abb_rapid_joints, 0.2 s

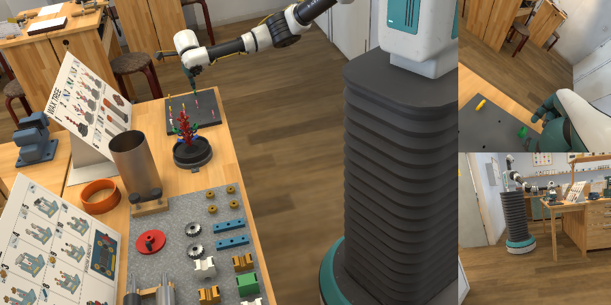R joints 13 50 69 12 -94 97, 329 -694 919, -1 0 -100, -41 -91 0, 13, tips 15 27 125, 15 66 126, 7 43 74, -10 40 66, -21 39 59. Torso joints 413. Base. Camera 870 633 1657, -34 -72 -60, -83 53 -16
MoveAbsJ [13.1,50.3,68.9,11.8,-94.2,97.0], vmax, fine, tool0;
g_MoveTo 13.0;
Set_thumb [15.5,26.7,124.8];
Set_index [15.0,66.0,125.6];
Set_middle [6.7,43.4,73.8];
Set_ring [-9.8,39.9,66.2];
Set_little [-21.3,38.7,59.3];
Set_torso [413.4];
Set_base [0.0,0.0,0.0];

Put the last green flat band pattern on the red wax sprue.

MoveAbsJ [13.0,49.5,67.8,11.0,-92.8,97.3], vmax, fine, tool0;
g_MoveTo 13.1;
Set_thumb [15.5,26.8,124.8];
Set_index [15.4,66.4,125.8];
Set_middle [6.6,43.5,73.1];
Set_ring [-9.8,39.9,66.3];
Set_little [-21.2,38.7,59.2];
Set_base [0.0,0.2,0.0];
